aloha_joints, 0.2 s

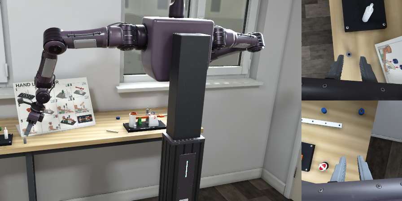R joints 71 80 -99 121 -45 -23 -77, 422 -287 173, 35 11 -93, 29 -96 0, 23. L joints 73 84 -124 79 -35 -16 -12, 320 664 64, 7 40 -92, 98 -18 0, 33. Torso joints 830. Base. Camera -1234 597 709, 89 -34 -30, -34 -94 5
[1.279, 1.462, -2.161, 1.373, -0.609, -0.284, -0.207, 0.30, 1.247, 1.399, -1.734, 2.119, -0.786, -0.405, -1.336, 0.21, 0.830, 0.000, 0.000, 0.000]

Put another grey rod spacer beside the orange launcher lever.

[1.278, 1.462, -2.161, 1.373, -0.609, -0.285, -0.207, 0.30, 1.246, 1.399, -1.734, 2.118, -0.785, -0.405, -1.338, 0.21, 0.830, 0.000, 0.000, -0.001]
